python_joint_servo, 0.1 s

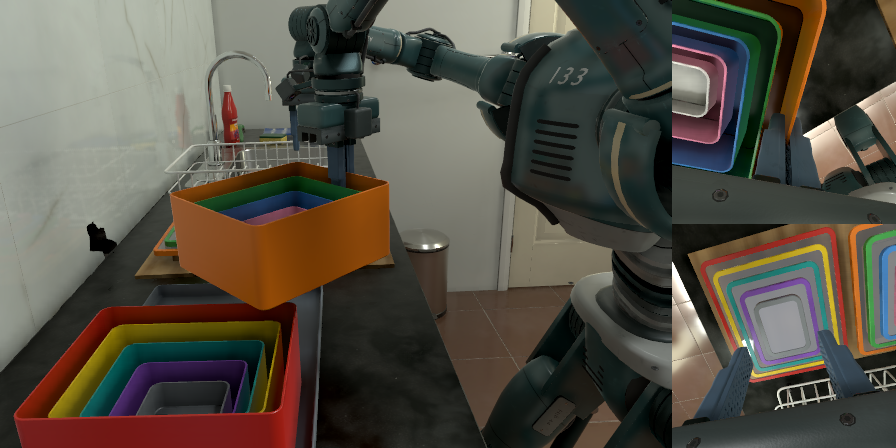R joints 111 70 -94 107 -79 103 -52, 409 -348 215, 1 -1 -100, 100 0 1, 58. L joints 141 -5 -125 95 -32 61 19, 370 -61 205, 0 -1 -100, -74 -68 1, 2. Torso joints 395. Base. Camera 390 679 415, -1 -94 -33, -100 3 -3
right.servo_j([1.933, 1.221, -1.640, 1.875, -1.377, 1.789, -0.899])
right.gripper.move(0.058)
left.servo_j([2.461, -0.088, -2.182, 1.651, -0.565, 1.068, 0.331])
left.gripper.move(0.002)
torso.move(0.395)
base.move(0.000, 0.000, 0.000)

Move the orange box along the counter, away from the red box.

right.servo_j([1.934, 1.222, -1.640, 1.877, -1.377, 1.789, -0.899])
left.servo_j([2.548, -0.149, -2.190, 1.694, -0.475, 1.020, 0.605])
left.gripper.move(0.000)
